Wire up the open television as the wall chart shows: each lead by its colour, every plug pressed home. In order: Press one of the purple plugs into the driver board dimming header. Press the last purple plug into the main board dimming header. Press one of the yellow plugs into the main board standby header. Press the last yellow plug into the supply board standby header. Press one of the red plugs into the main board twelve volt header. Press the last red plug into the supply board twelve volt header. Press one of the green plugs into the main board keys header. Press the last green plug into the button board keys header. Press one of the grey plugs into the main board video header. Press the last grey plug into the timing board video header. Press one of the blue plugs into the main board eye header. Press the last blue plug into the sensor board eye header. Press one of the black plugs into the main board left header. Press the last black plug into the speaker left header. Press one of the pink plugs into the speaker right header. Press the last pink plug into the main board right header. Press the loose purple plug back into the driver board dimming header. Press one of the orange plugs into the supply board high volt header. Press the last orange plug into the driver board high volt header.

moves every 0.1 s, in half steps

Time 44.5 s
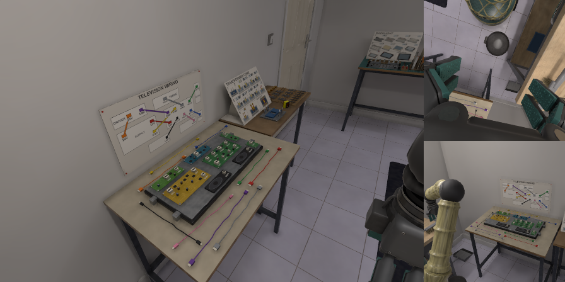C534 R563595292500600501442500419112e661499354

R501502499
B500500497
B500500488
B500500476
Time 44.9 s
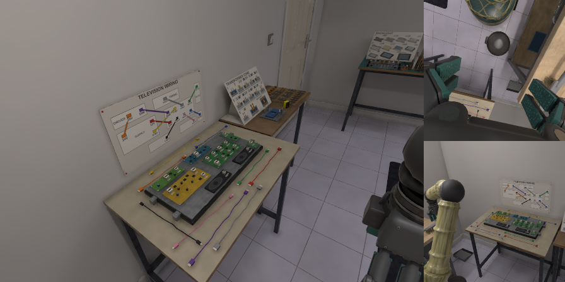C534 R564595295500600501440501420112e662499355

R504500501 B500500464
B500500453
B500500445
R503500500 B500500437
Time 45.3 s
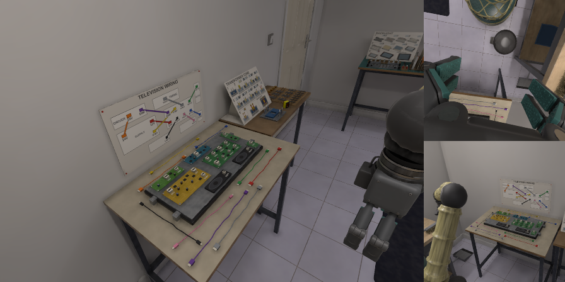C534 R571595314500600501429501430112e676499358

B499500431
B500500426
R504500497 B500500424
B500500423
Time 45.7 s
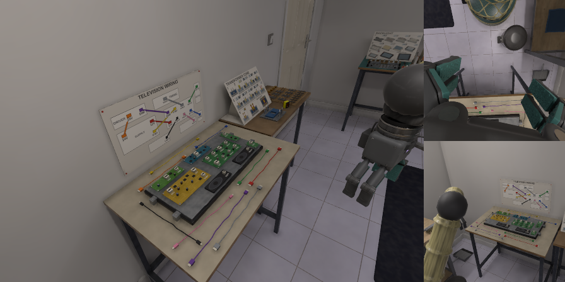C534 R587595340500600501415500448112e699499359

B500500424
B500500428
B500500435
B500500442
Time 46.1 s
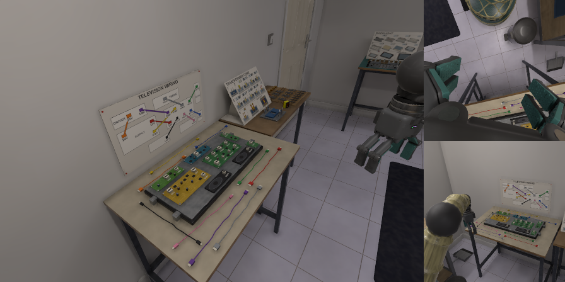C534 R605595358500600500406500465112e721499356

B500500450
B500500461
R498502496 B500500472
B500500484
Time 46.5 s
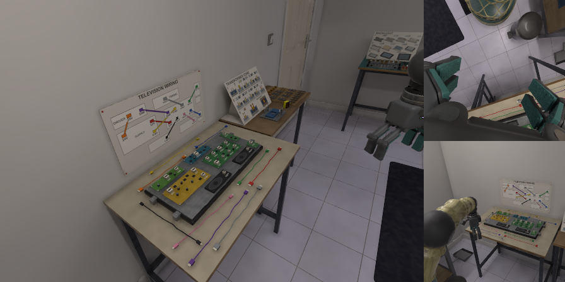C534 R619595369500600500403500477112e733499351

R496500496 B502500494
B507500500
B516500501
B526500501
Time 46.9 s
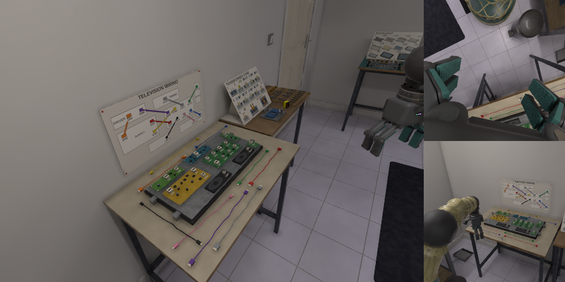C534 R618594373500600501403500478112e733499354

R500504502 B535500501
B543500501
B551500500
B557500500
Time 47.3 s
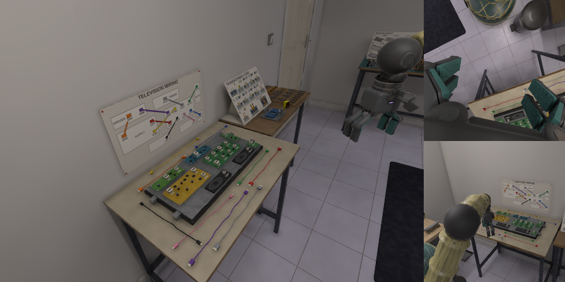C534 R613594393500600501403500478112e729499372

B562500500
B566500500
B568500500
B568500500
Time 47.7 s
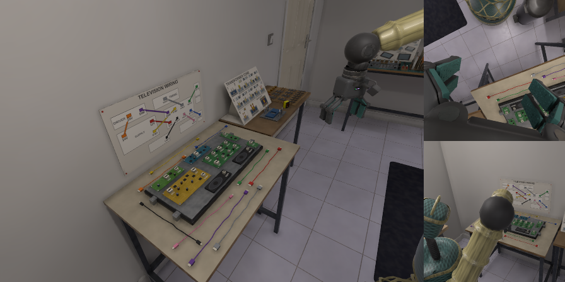C534 R607595421500600501403501478112e722499400

B567500500
B565500500
B561500500
B556500500
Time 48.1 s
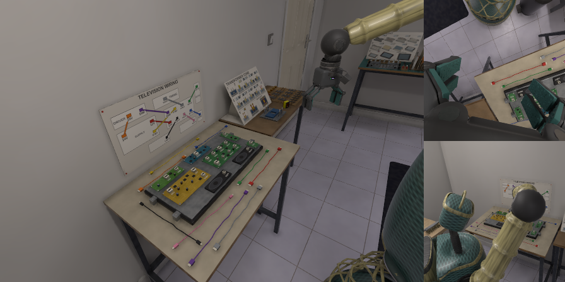C534 R602595446500600500403500478112e716499427

B550500500
B541500500
B533500501
B525500500
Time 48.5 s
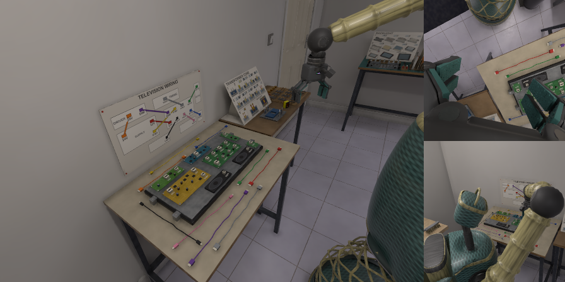C534 R597596465501600500403500478112e711501448

B514500500
B505500501
B501500506
B500500513
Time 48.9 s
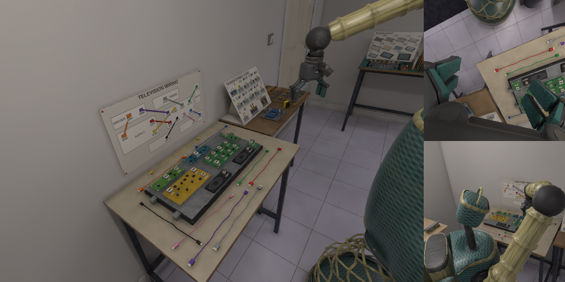C534 R595595466500600501403500476112e710501452

B499500522
B499500531
R498500498 B499500539
B499500547
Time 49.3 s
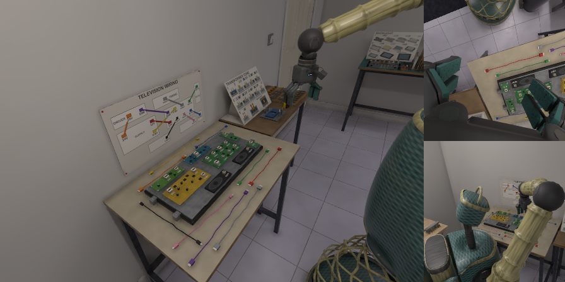C534 R585595458500600501406500466112e701501455

B500500554
R498500498 B500500560
R498500500 B500500566
B500500571
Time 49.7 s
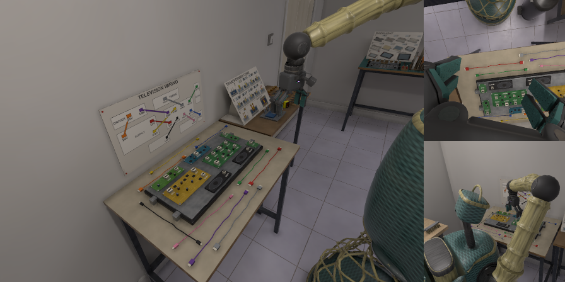C534 R566595439500600501414500449112e682501458

R499500498 B500500574
B500500578
B500500580
B500500581
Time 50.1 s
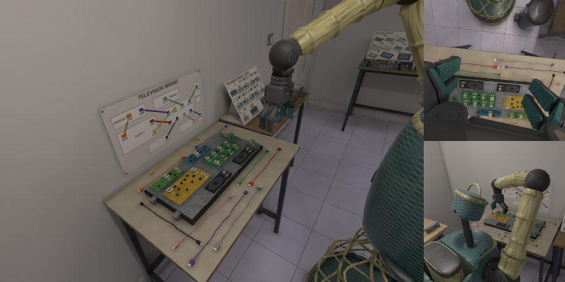C534 R549595412500600501428501430112e658501458

B500500581
B500500581
B500500579
B500500577
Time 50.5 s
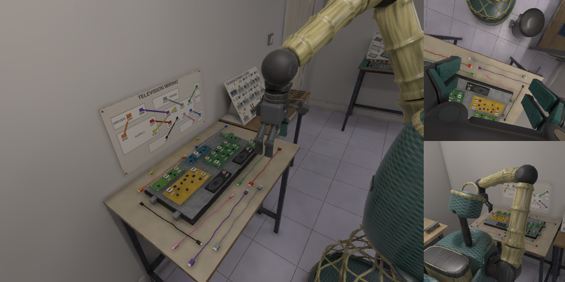C534 R539595381500600501448501415112e633501452

B500500574
B500500569
B500500563
B500500558
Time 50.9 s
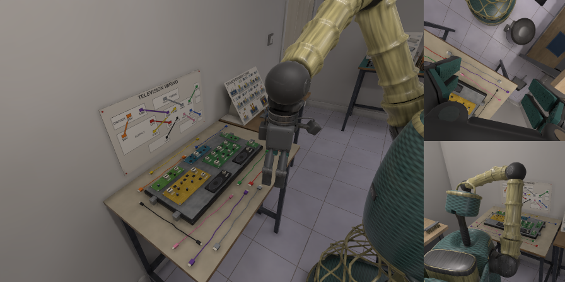C534 R537595353500600501466501406112e613501441

B500500551
B500500544
R499500503 B500500536
B500500527
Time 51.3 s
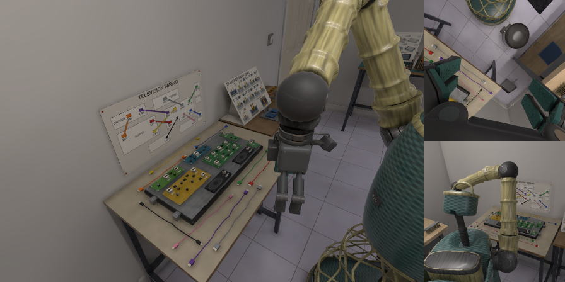C534 R538595338500600501477501403112e602501433

B500500519
B500500511
R501498502
hold
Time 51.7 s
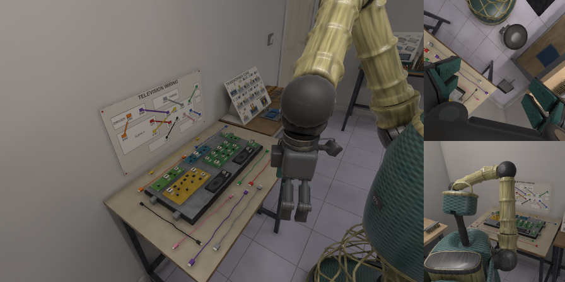C534 R539595333500600501481501402112e599501430

hold
hold
hold
hold
R500500496497500499500
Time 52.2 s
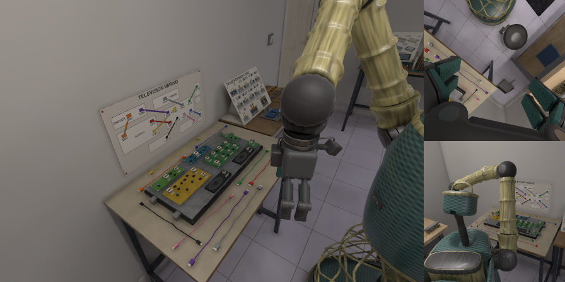C534 R539595333500600500481500402112e599501431

R501502488495500498500
R501502482489502496500e492506506
R499502474484504494500e488508507
R501502467479504492500e483512512
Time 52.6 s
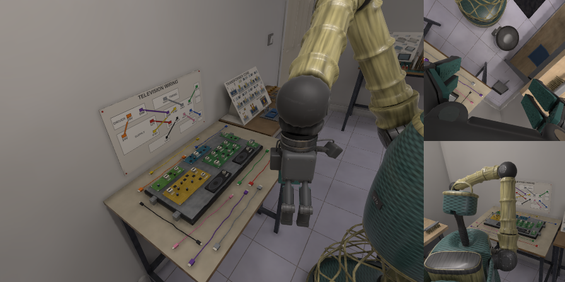C534 R539595328503600491479492403112e597502432

R499502459474504490500e480516515
R497498453469506490500e475520518
R494492448466508487500e472522521
R489488441461512486500e468526523
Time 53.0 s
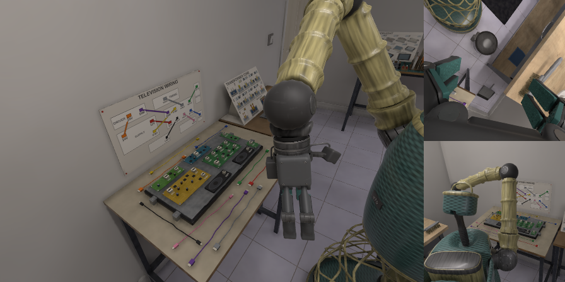C534 R538594318511594468472472408112e592506435

R482482438457514486500e466530526
R475474439454518485500e463534530
R467468440453522483500e461538530
R453464444452526484500e460542533
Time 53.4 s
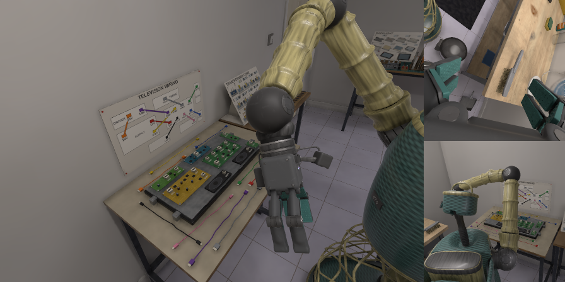C534 R532589304514577438455449427112e585512439

R439458450449530483500e459546536
R428456460451534482500e457550536
R413458471453540482500e457554536
R399460483454546479500e456558539
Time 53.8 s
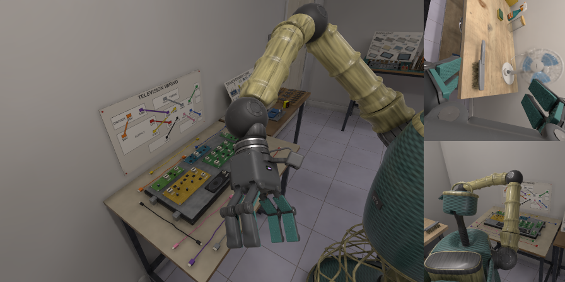C534 R515579296502549413432437463112e576522445

R387468502457548477500e457560541
R377482519461552476500e459564540
R367498535465556474500e460568539
R366514548470558472500e462568537
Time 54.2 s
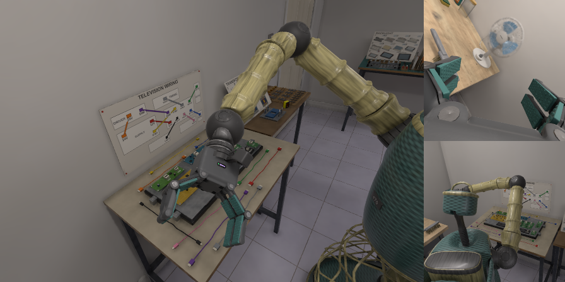C534 R488576301473526407415448510112e568534452

R377524548479556472500
R396528533490552478500
R416528517499550483500e473532488
R436534509508546483500e475526478
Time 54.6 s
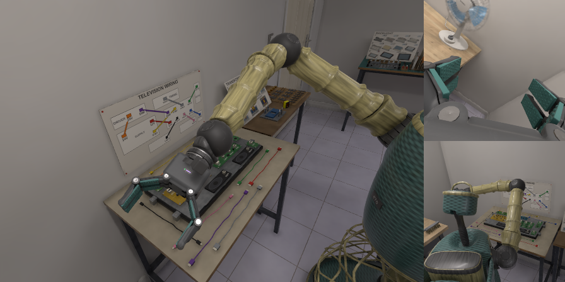C534 R466582307445528421418463545112e562543453

R451548513515542480500e478522475
R464554518518536477500e480518474
R479562518521532473500e479516472
R491566519522528471500e482516473
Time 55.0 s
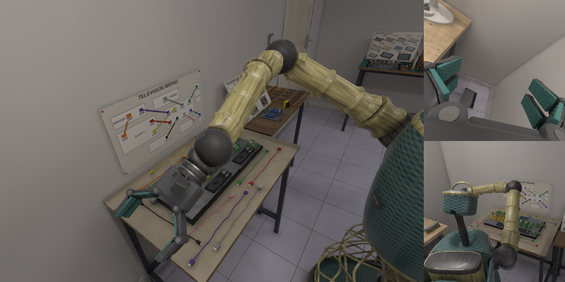C534 R459594310434548442426470560112e557547448

R496568526524524470500e481520478
R494572540526518469500e479530487
R491572554525514467500e479536498
R495568559522510466500e480540504
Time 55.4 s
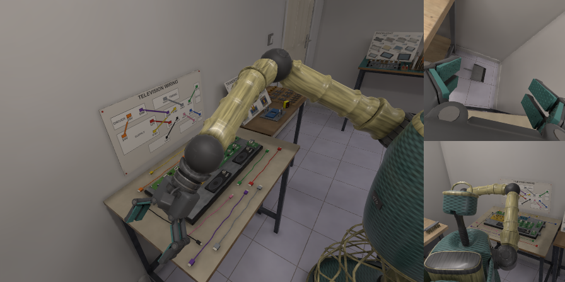C534 R458610320442572461427477565112e553553446

R504564553520508467500e483540505
R513558545516504467500e483540505
R518552540514500468500e485536505
R519544538513496470500e489528505
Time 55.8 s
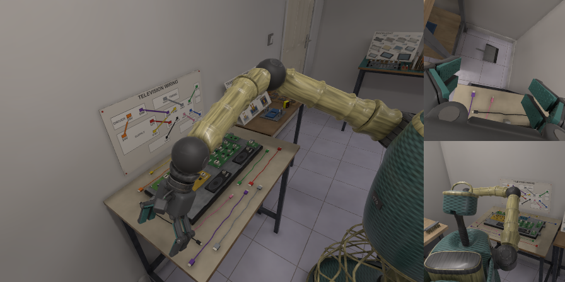C534 R460621329458586470425486564112e549562447

R520536531510496474500e488530503
R521530523509496476500
R520526520506494480500
R517520514505494482500
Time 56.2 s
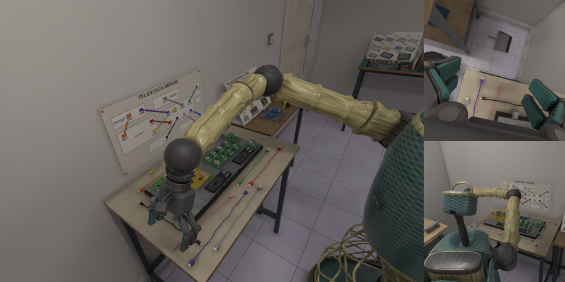C534 R465629335477594475420497560112e547567449

R513512510503496488500
R509506505503498492500
R506504504
R503502501501500497500
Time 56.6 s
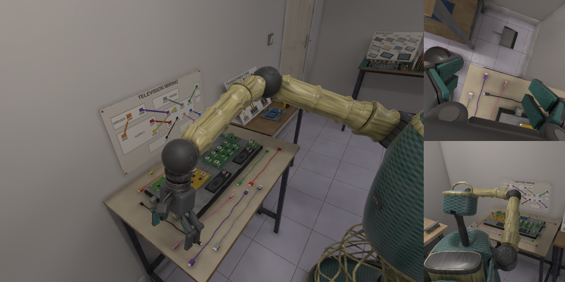C534 R466630337482595476419499559112e547569449

hold
hold
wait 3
R501500497
hold
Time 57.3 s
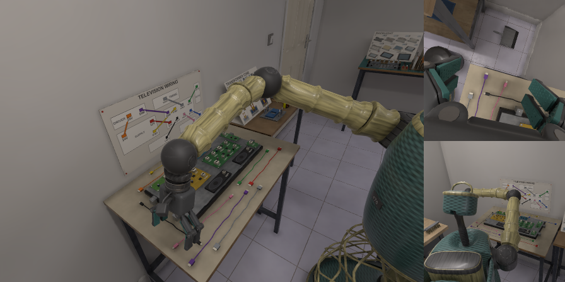C534 R466630336483596476419500559112e547569448

hold
R500498500500500500460
R500500500502500499460
R501500497505500496460
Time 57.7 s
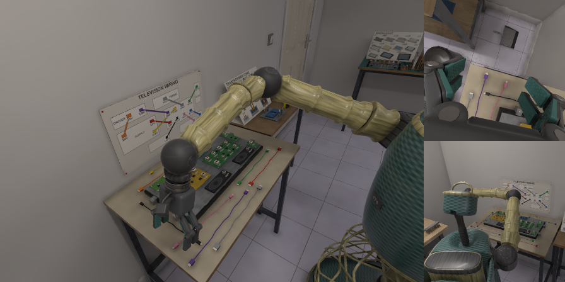C534 R466630336483596477419500559091e546569448

R501504497508500494460
R499514498505500498469
R501526502498500501500
R502548505489500509500
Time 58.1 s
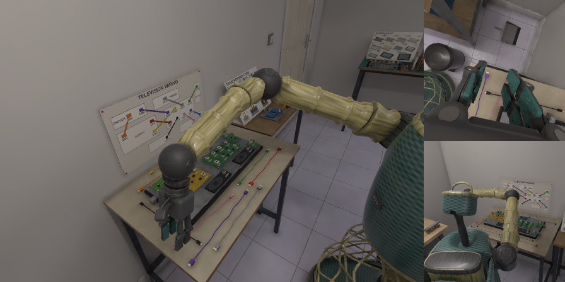C534 R467633336485597479419500559040e546570446

R503566507479502516500
R507580506470500522500
R507586506467500525500
R508580508464500527500
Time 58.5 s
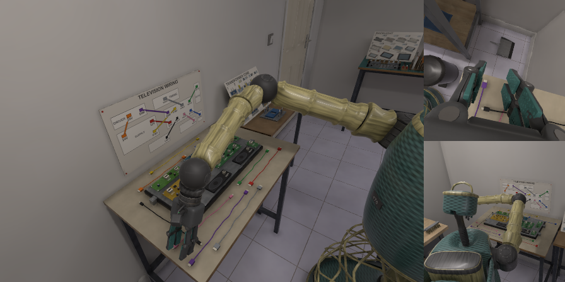C534 R467650337471588462420499560040e547581460

R510568509462500528500
R509548511468500523500
R508528508480500513500
R504512500490500507500
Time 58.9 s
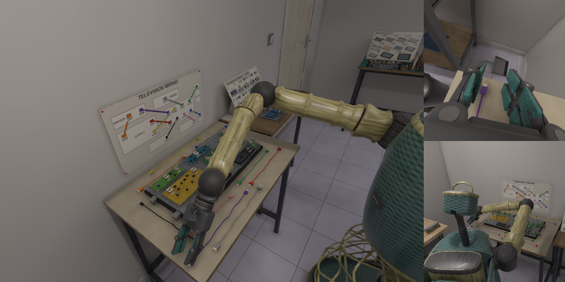C534 R469661339458572444420500560040e551592473

hold
hold
hold
R508516499500498500487
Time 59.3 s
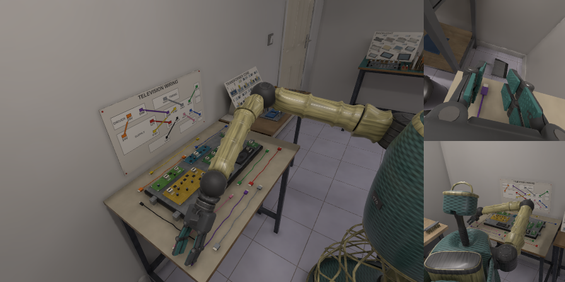C534 R469661339458570443420500560040e551592474

R514532496500496500500
R511540495
R505538496
R504534498
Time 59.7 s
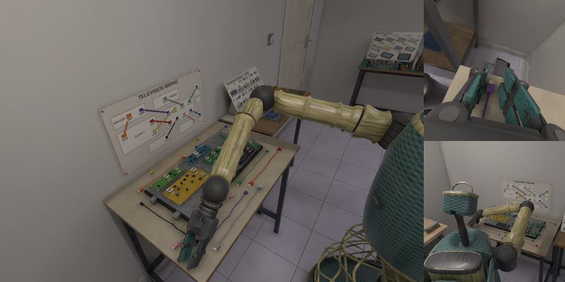C534 R471669338459570442419500558027e550596474

R502526499
R500528500e498518501
Re497518499
hold
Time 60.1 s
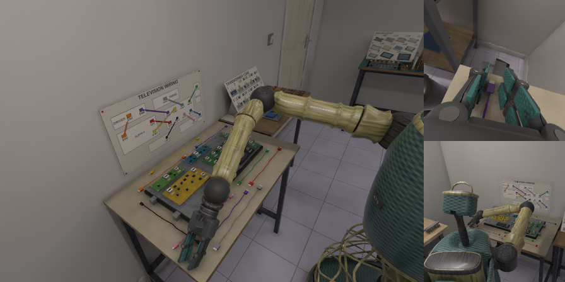C534 R471669338458569442419499558028e550598475

hold
R501524502
R501518502503498497500
R501514502
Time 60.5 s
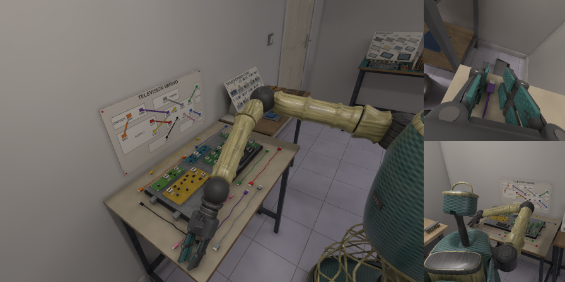C534 R471669338458570442418499558027e550597475

R503510503
R503504503
R503500503501498497490
R503500503501498497483
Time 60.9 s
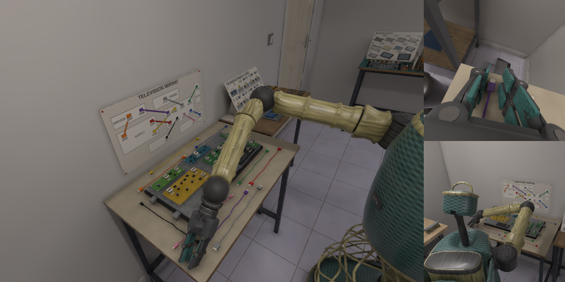C534 R472669339459570442418500557025e551597475

hold
hold
R499496498
R500488500
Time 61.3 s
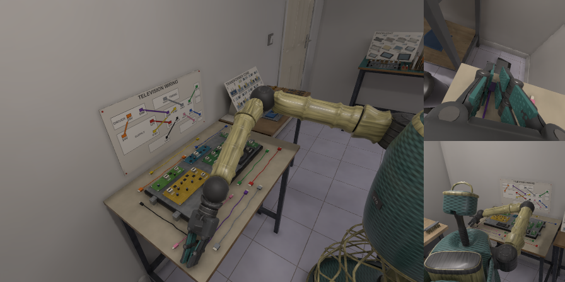C534 R472668339460571442418500557013e551597475

R503474503502500499490
R510450513508500494500
R517428523517500488500
R527408536529500481500e515418495
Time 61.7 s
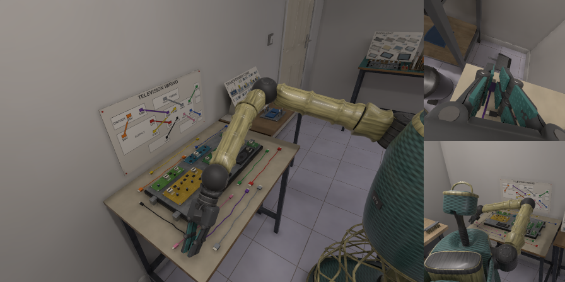C534 R474659342463576446418500557013e553588476

R537396549537500475500
R548392569542500471500
R558394582543500468500
R564394590543498468500
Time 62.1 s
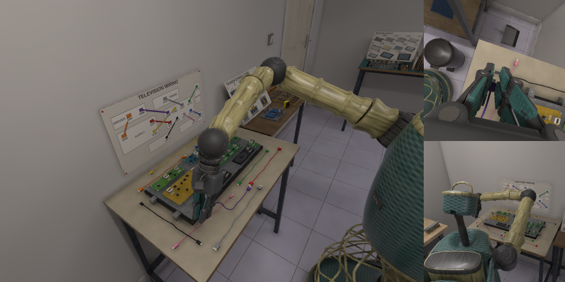C534 R486633359481595474418500557013e559567475

R567394593543500468500
R567394597536504473500
R566394604528510479500
R559392614517524484500
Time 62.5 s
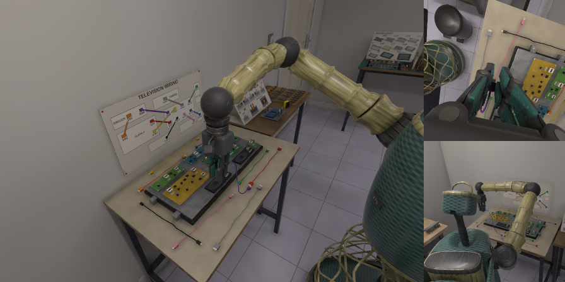C534 R500611381497600497422500562013e570550479

R548390619509540490500
R533390619505556496500e585458559
R520396614503566497500
R502414600501570497500
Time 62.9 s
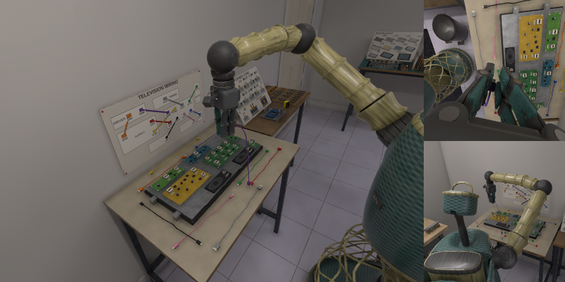C534 R506588406499600499455501589013e589541492

R490434585502572499500
R481462567504574498500
R477484552502572499500
R478504538502568499500
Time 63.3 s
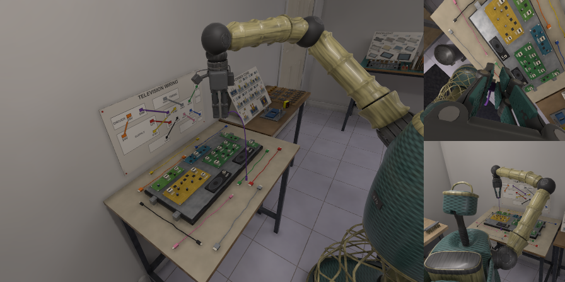C534 R503581419500600499501501600013e597535494

R482518530503560501500
R487546519503544501500
R487570510500528500500
R471580508500514500500e475530507
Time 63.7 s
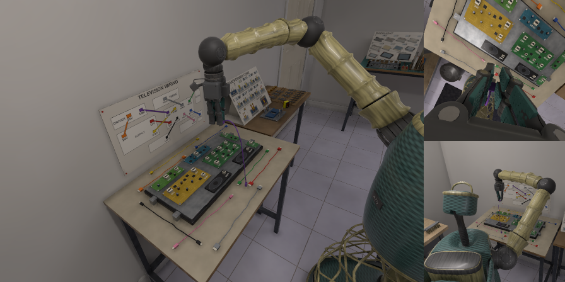C534 R498592424500600500537500593013e597535494

R449576509
R418562517500504500500
R393550530501506502500
R378554541501514502500
